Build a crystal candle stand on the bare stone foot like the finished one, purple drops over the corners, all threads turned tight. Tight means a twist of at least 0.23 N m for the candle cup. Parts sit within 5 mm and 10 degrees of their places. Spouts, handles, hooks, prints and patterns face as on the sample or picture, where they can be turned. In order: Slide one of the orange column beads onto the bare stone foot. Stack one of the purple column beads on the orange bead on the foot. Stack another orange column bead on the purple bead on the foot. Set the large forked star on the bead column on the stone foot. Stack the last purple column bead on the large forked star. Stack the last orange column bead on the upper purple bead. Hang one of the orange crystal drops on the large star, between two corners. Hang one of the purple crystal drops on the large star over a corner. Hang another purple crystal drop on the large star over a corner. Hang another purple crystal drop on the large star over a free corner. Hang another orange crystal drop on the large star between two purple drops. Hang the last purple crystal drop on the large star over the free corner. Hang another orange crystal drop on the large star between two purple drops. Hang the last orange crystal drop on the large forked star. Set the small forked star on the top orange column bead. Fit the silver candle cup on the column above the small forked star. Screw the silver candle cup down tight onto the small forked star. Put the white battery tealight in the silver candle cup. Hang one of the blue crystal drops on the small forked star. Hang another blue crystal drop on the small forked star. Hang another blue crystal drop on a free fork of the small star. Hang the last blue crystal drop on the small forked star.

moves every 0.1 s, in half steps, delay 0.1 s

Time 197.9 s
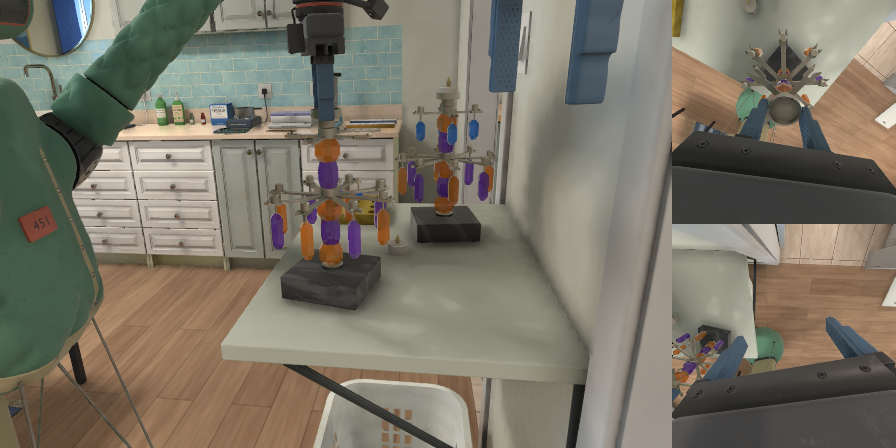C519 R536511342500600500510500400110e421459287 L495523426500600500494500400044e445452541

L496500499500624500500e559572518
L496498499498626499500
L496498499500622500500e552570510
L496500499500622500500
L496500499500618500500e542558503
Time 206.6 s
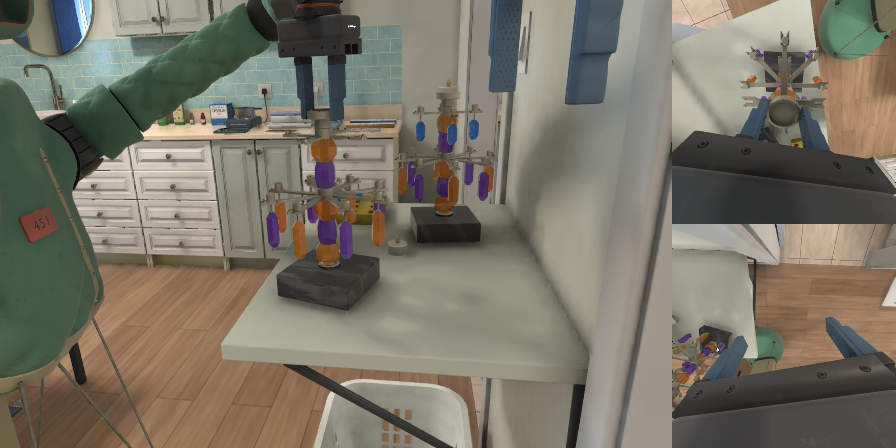C519 R536511342500600500510500400110e421459286 L494523426500600500429500571043e462477548

L499498502500616500500
L497498500501618498500e533558492
L497500500500618500500
L497500500500614500500e530556489
L497500500500594500500
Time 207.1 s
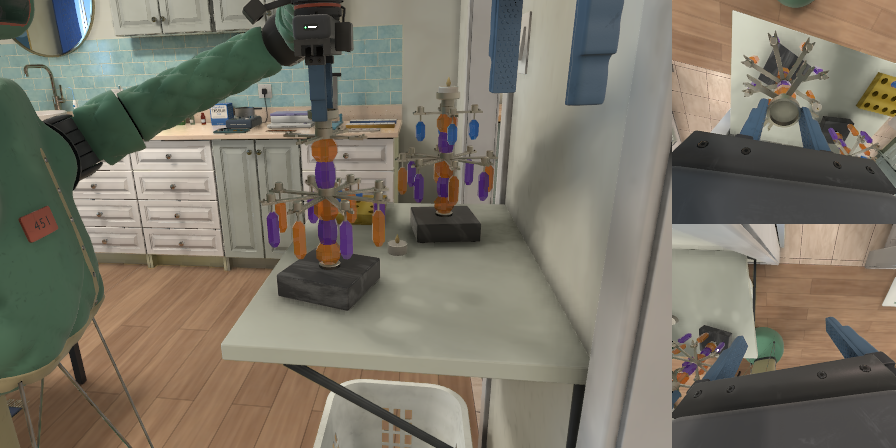C519 R536511342500600500510500400110e421459286 L494523426500600500533500594044e471493547

L497500500500570500500
L496500502500540500509
L497498500500514500509
hold
hold
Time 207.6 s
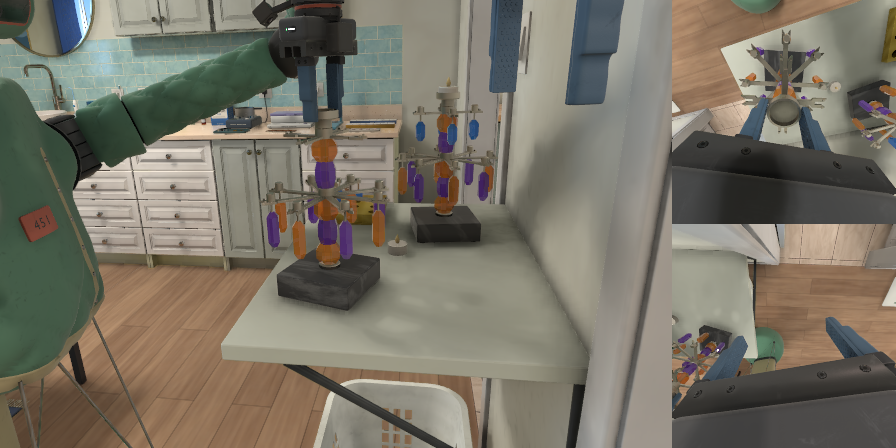C519 R536511342500600500510500400110e421458286 L494524426500600500562500579044e473497547

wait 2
L497500500500500500490
L499500502500502500500
L499502502500512500500
L499504502500526500500
L499504502500536500500e509520494
L499504502500538500500
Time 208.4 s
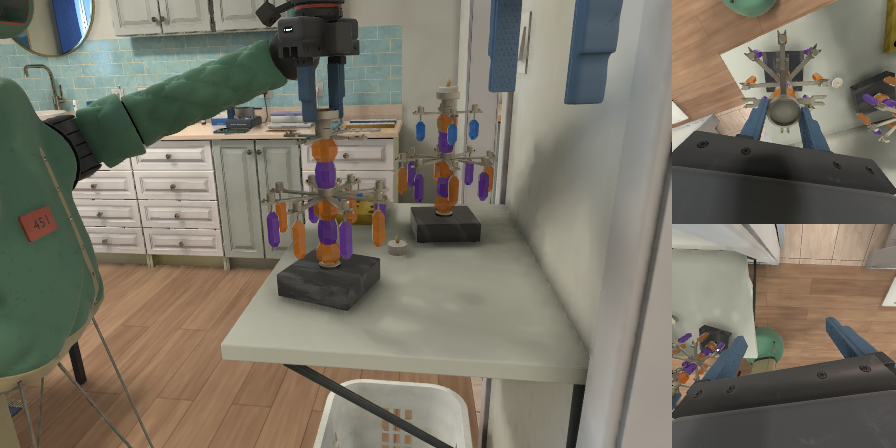C519 R536511342500600500510500400110e421459286 L494524426500600500572500569043e473499546

L499504502500534500500
L499504502500526500500
hold
hold
L496504502500502500500
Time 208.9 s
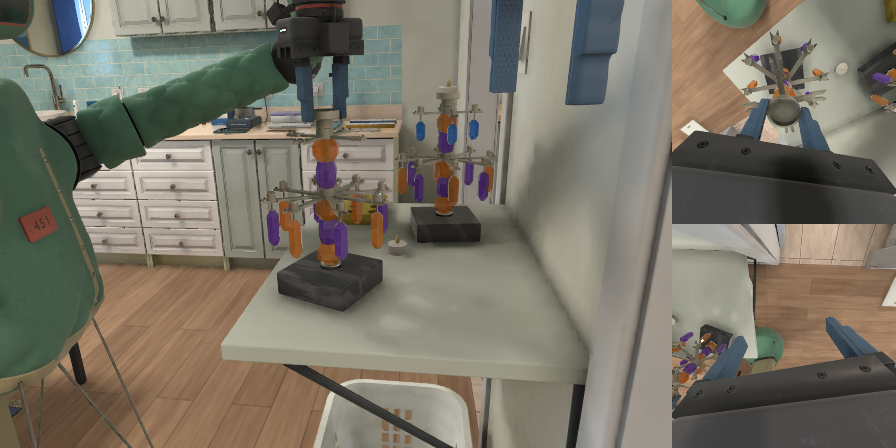C519 R536511342500600500510500400110e421459286 L494524426500600500583500555043e474501546

hold
hold
L498500503
L498498503500502500515
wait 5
L497482500498492499500
